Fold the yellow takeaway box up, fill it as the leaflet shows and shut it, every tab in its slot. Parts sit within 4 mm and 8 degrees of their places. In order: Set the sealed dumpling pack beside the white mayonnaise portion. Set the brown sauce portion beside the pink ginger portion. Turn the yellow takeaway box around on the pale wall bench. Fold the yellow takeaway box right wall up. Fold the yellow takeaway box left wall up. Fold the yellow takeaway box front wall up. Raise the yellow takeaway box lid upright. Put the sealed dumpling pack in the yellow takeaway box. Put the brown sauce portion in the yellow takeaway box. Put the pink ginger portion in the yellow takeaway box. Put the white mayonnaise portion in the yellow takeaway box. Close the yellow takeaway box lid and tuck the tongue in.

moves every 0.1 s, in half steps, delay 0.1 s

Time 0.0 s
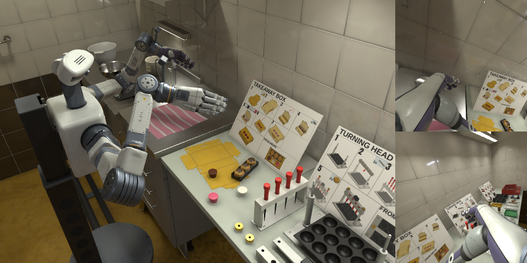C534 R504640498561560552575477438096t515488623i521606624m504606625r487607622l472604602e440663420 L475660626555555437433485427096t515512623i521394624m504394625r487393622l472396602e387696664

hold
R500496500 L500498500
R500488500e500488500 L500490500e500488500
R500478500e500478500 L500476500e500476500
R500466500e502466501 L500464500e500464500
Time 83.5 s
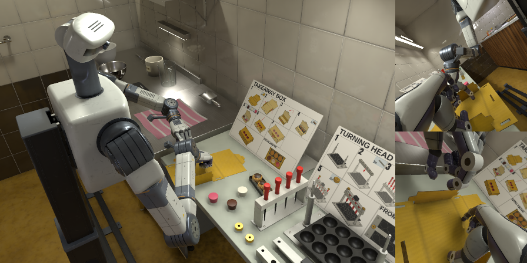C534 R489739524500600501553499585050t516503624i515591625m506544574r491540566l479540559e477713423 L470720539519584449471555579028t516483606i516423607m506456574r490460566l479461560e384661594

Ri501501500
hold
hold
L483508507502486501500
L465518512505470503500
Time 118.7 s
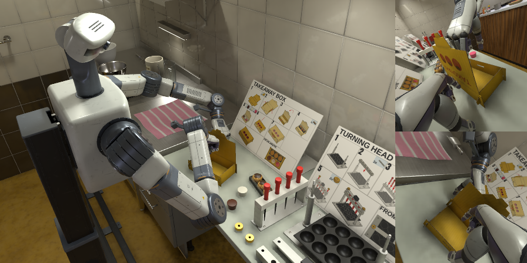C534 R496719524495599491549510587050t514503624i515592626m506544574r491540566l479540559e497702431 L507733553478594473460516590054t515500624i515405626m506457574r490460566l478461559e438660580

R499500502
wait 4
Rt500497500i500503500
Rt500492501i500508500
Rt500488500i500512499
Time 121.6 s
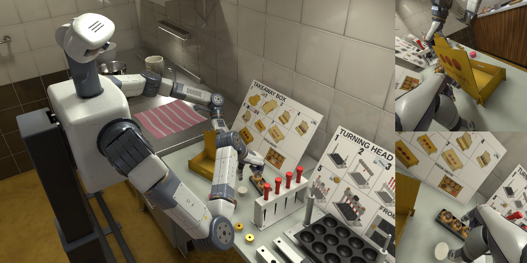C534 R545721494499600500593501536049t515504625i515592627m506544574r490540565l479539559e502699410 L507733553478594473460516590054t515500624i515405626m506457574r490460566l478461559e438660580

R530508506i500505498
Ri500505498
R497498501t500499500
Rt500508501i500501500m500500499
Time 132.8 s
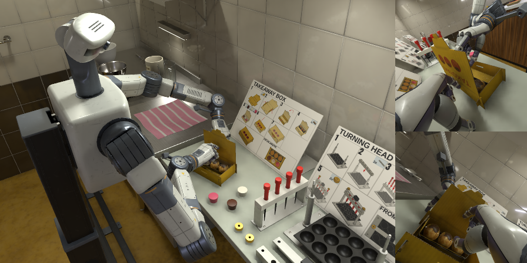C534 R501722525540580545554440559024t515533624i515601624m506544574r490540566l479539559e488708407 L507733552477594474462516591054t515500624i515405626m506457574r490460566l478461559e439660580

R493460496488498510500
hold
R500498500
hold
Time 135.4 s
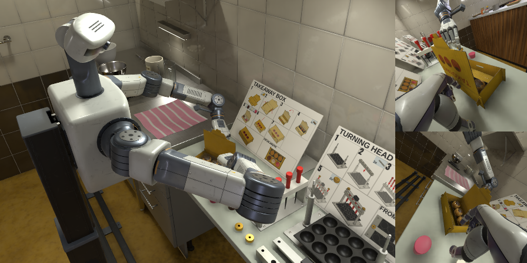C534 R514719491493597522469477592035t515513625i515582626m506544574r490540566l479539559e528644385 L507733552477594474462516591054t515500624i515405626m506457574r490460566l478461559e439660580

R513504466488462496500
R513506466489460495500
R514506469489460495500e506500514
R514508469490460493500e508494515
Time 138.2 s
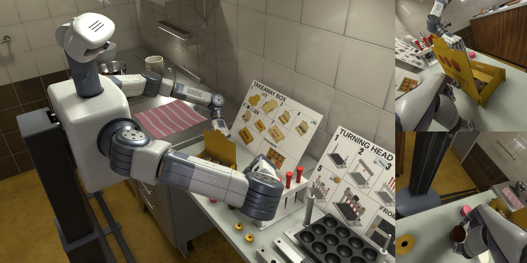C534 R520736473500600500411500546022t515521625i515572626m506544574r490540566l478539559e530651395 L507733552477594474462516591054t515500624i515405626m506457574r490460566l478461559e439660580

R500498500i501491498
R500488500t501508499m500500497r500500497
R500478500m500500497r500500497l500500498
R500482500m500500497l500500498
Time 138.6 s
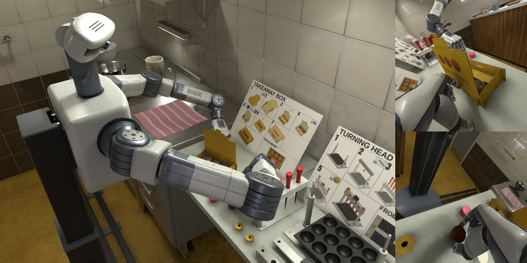C534 R520734473500600500411500546020t515522624i515571625m506544570r491540562l479539556e530650394 L507733552477594474462516591054t515500624i515405626m506457574r490460566l478461559e439660580

Rm500500497r500500497l500500498
Rm500500497l500501498
hold
Rm500500497r499501498
R493484514500502500500m500501498l500501499
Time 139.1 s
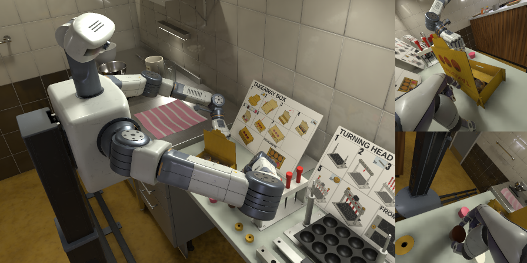C534 R520733473500600500411500546020t515522624i515571625m506544566r491540559l479540553e530649394 L507733552477594474462516591054t515500624i515405626m506457574r490460566l478461559e439660580

R480460539500506500500
R468440564500510500500r500502499l500501499e514476534
R460438579500512500500e517474547
R458444584500512500500e517478556
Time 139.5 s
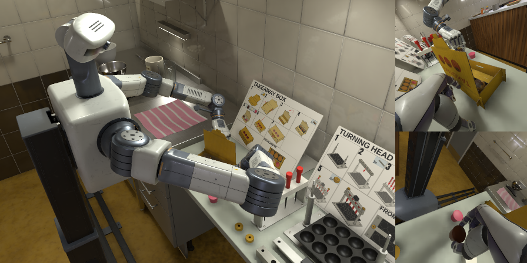C534 R516725481500600500414500550021t515522624i515571625m506545564r490542557l478541552e532646399 L507733552477594474462516591054t515500624i515405626m506457574r490460566l478461559e439660580

R457450586500510500500e514486561
R456452588502510501500e512486569
R456456588502512501500e510484574
R455464589500512500500e508480578
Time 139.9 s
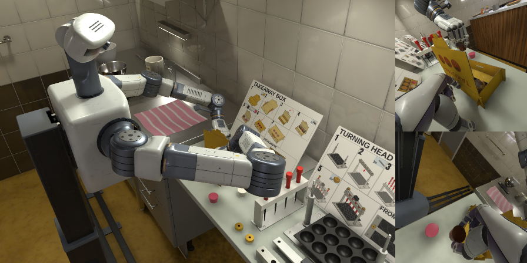C534 R507716498500600500417500556021t515522624i515571625m506545564r490542557l478541552e535642412 L507733552477594474462516591054t515500624i515405626m506457574r490460566l478461559e439660580

R454470591500512500500e503486582
R453480593500512500500e499488587
R453494593502514501500e493492589
R458524584502512501500e489510580
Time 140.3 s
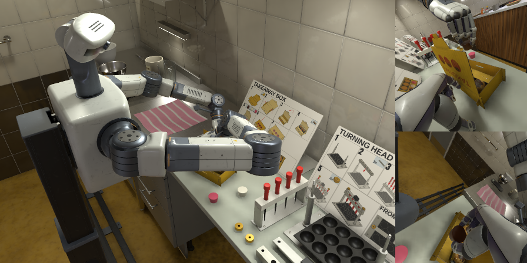C534 R498711516500600499422501563021t515522624i515571625m506545564r490542557l478541552e535640429 L507733552477594474462516591054t515500624i515405626m506457574r490460566l478461559e439660580

R468556564502510501500e485534566
R480564539e486538546
R492540516e492522521
R498514504e497508505
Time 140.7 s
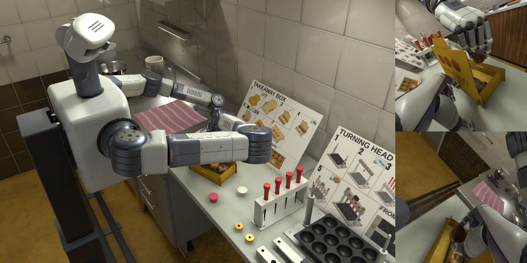C534 R492720528499600499426500567021t515522624i515571625m506545564r490542557l478541552e532645440 L507733553477594474462516591054t515500624i515405626m506457574r490460566l478461559e439660580

R501502498501500498500
hold
hold
R499524502
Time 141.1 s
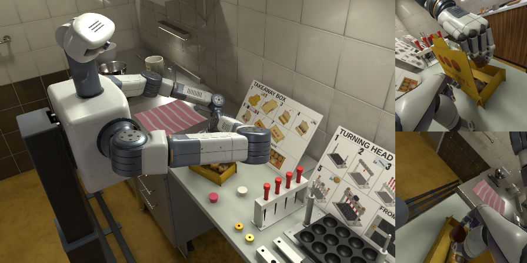C534 R492720528500600500426500567021t515522624i515571625m506545564r490542557l478541552e532645439 L507733552477594474462516591054t515500624i515405626m506457574r490460566l478461559e439660580

R499550502
R498564499
R500556500
R500546500
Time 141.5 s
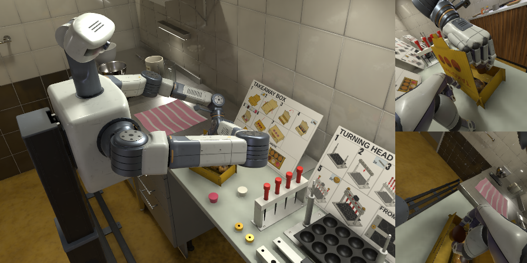C534 R492729528500600500426500567021t515522624i515571625m506545564r490542557l478541552e531652441 L507733552477594474462516591054t515500624i515405626m506457574r490460566l478461559e439660580

R499536502
R504522502
R507510504
R509502505
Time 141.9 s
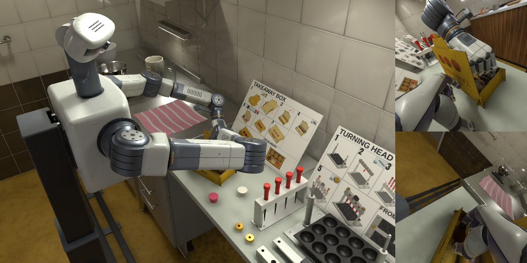C534 R492735528500600500426500567021t515522624i515571625m506545564r490542557l478541552e529656441 L507733552477594474462516591054t515500624i515405626m506457574r490460566l478461559e439660580

R509502505e500496504
R507500504
hold
R498500499
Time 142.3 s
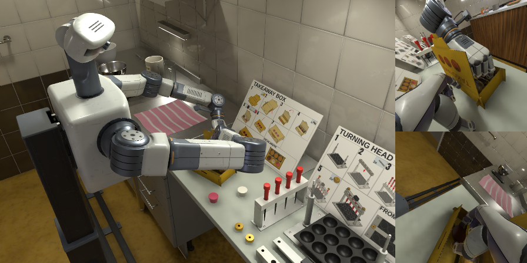C534 R494736529500600500426500567021t515522624i515571625m506545564r490542557l478541552e529655442 L507733552477594474462516591054t515500624i515405626m506457574r490460566l478461559e439660580

R493500496
R492502494
R492502494
R494502495
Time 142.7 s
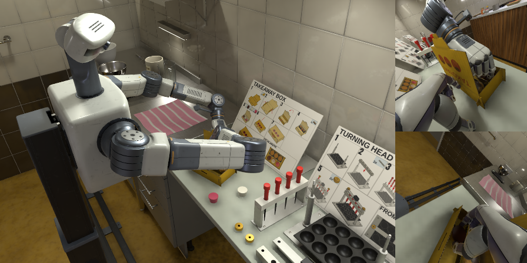C534 R493736528500600500426500567021t515522624i515571625m506545564r490542557l478541552e530655441 L507733552477594474462516591054t515500624i515405626m506457574r490460566l478461559e439660580

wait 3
Rt500504499i500497499
Rt500499500i500499500
Rt500498500i500502500
Rt500497500i500503500
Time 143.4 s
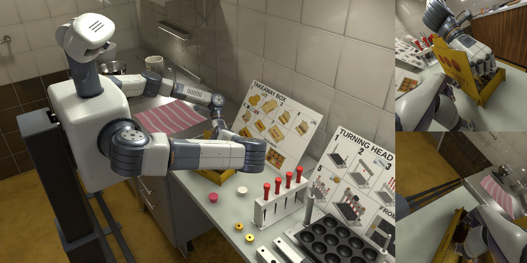C534 R492736528500600500426500567023t515520624i515571625m506545564r490542557l478541552e530655441 L507733552477594474462516591054t515500624i515405626m506457574r490460566l478461559e439660580

Ri500503500
Rt500498500
Rt500499500m500499504r500500502l500498502
Ri500501500m500499507r500500504l500499504
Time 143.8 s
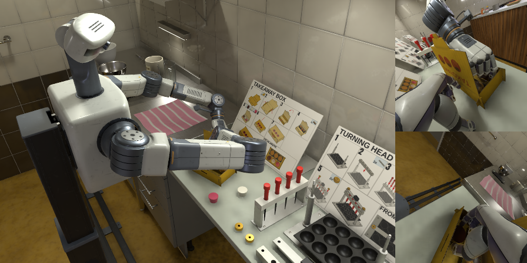C534 R492736528500600500426500567026t515518624i515574625m506545564r490542557l478541552e530655441 L507733552477594474462516591054t515500624i515405626m506457574r490460566l478461559e439660580

R499498502504500504500m500499507
R497496501513500513500m500500505r500500504l501500502
R498496499520500522500m500500503r500497504l500500502
R501494498523500525500m500500502r500498504
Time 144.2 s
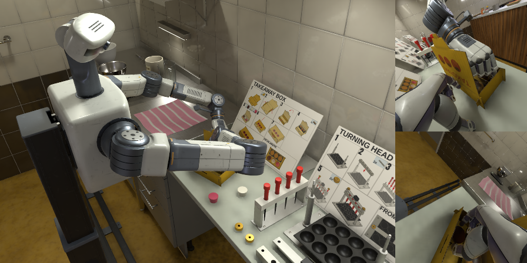C534 R492736528497600503426495567026t515518624i515575625m506543572r490542562l478540556e530657439 L507733553477594474462516591054t515500624i515405626m506457574r490460566l478461559e439660580

R500494500524500528500l500500502
R497494501524500528500
R496496503524500528500r500500501
R496494503527500527500
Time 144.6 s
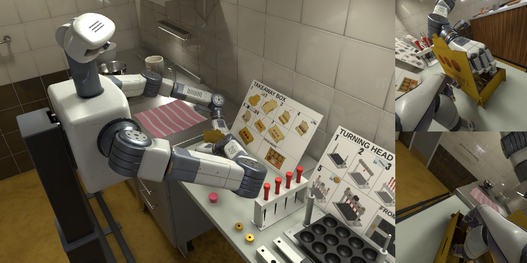C534 R491734529479596519429472565026t515518624i515575625m506543574r490540565l478540558e527669430 L507733552477594474462516591054t515500624i515405626m506457574r490460566l478461559e439660580

R498496504527500527500l501499501e470554476
R499496502526500529500
R499496502520500523500
hold
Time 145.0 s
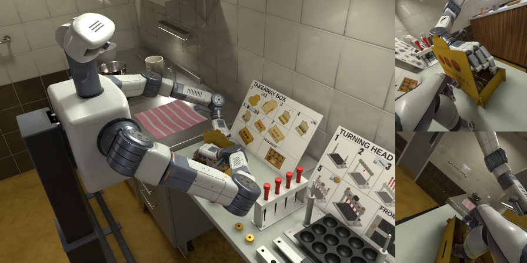C534 R490733530460584536438446557026t515518624i515575625m506543574r490540566l479539559e519682424 L507733552477594474462516591054t515500624i515405626m506457574r490460566l478461559e439660580

R501498498
R507494495
R508478493497502496500
R504452497492502489500
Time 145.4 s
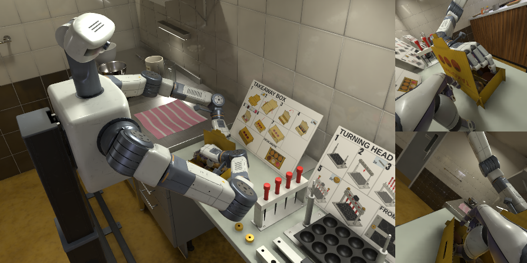C534 R490732529458582538439443555026t515518624i515575625m506543574r490540566l479539559e520682423 L507733552477594474462516591054t515500624i515405626m506457574r490460566l478461559e439660580

R499434502486500484500
R496426504482500482500e548416511
R496440503485500486500
R499466502491500491500
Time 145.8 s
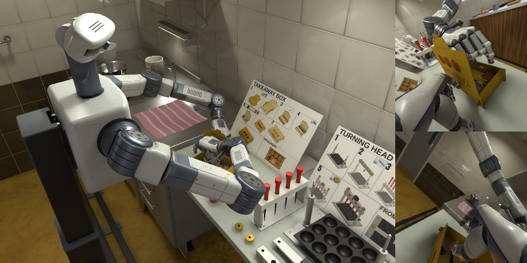C534 R491721529465588532435453560026t515518624i515575625m506543574r490540566l479539559e526672423 L507733552477594474462516591054t515500624i515405626m506457574r490460566l478461559e439660580

hold
hold
hold
R507504463495500493500t500494500i500506500
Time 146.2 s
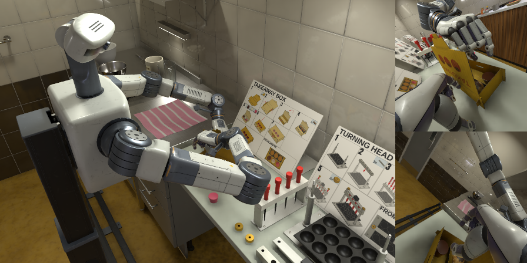C534 R491717529469591528433458561026t515518624i515575625m506543574r490540566l479539559e528666424 L507733552477594474462516591054t515500624i515405626m506457574r490460566l478461559e439660580

R516508428488500485500
R524510403482500482500e518450429
R524508400482500482500e515448431
R524508400484500483500e509450428
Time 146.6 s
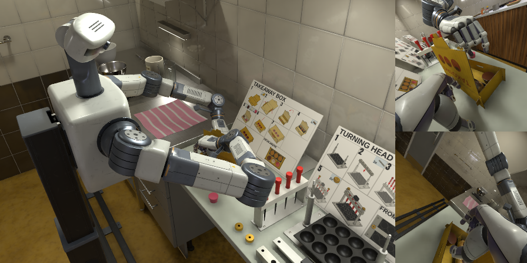C534 R494719515478595521430469564035t515512624i515581625m506543574r490540566l479539559e531659412 L507733552477594474462516591054t515500624i515405626m506457574r490460566l478461559e439660580

R523508402484500483500
R524510404482498482500
R523516406480498481500
R521528414480500481500
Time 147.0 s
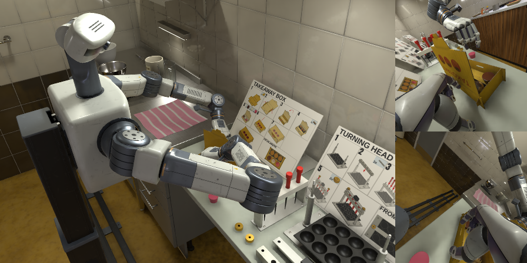C534 R499721496490599510427485567035t515512624i515581625m506543574r490540566l479539559e531651398 L507733552477594474462516591054t515500624i515405626m506457574r490460566l478461559e439660580

R516536428482500482500e497474467
R509528455488500487500e498484486
hold
R501502498498500499500
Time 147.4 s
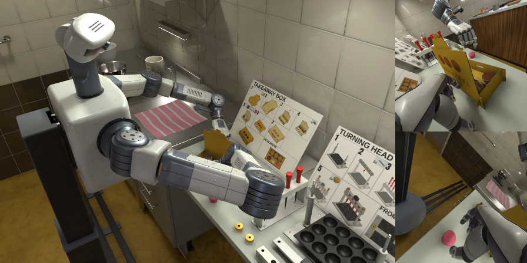C534 R502726483500600501426499568035t515512624i515581625m506543574r490540566l479539559e531648394 L507733552477594474462516591054t515500624i515405626m506457574r490460566l478461559e439660580

hold
hold
R500526500
R501548498
